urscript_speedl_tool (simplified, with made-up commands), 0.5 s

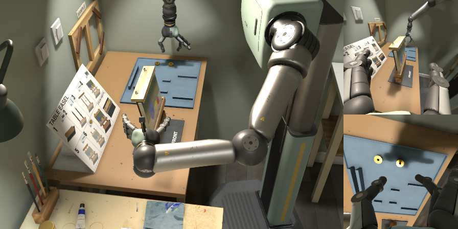R -34 1128 1843, 1 100 -2, 100 0 9, 65, tips 0 -42 145, 23 103 129, 0 40 147, -23 101 130. L -112 892 987, -5 15 99, 100 1 5, 126, tips 0 76 145, 23 -74 147, 0 -74 147, -23 -74 147. Base. Camera 1249, -2 66 75, 100 3 0

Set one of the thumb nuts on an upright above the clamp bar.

right: speedl(in_tool([0.013, 0.002, 0.059, 0.01, 0.02, -0.01]), a=5)
right: rq_move(124)
right: set_thumb([0.000, 0.000, 0.000])
right: set_index([0.000, 0.000, 0.000])
right: set_middle([0.000, 0.000, 0.000])
right: set_ring([0.000, 0.000, 0.000])
left: speedl(in_tool([0.000, -0.001, 0.000, 0.00, 0.00, 0.00]), a=5)
left: rq_move(0)
left: set_thumb([0.000, 0.000, 0.000])
left: set_index([0.000, 0.000, 0.000])
left: set_middle([0.000, 0.000, 0.000])
left: set_ring([0.000, 0.000, 0.000])
set_base([0.000, 0.000, 0.000])
